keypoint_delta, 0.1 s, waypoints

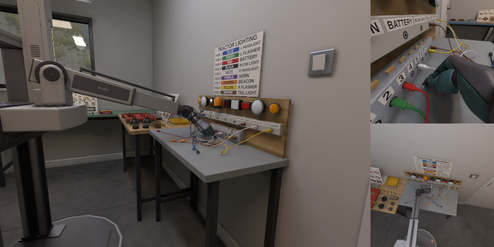R 185 275 1176, 58 79 20, 37 -4 -93, 0, tips 21 53 118, 16 60 122, 6 35 83, -8 30 73, -16 31 63. Base. Camera 1074, 0 17 99, 100 -2 0

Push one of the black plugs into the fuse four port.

R477500498498502500498502500t498513491i503483494m501499499r500500501l499501503 B500501500
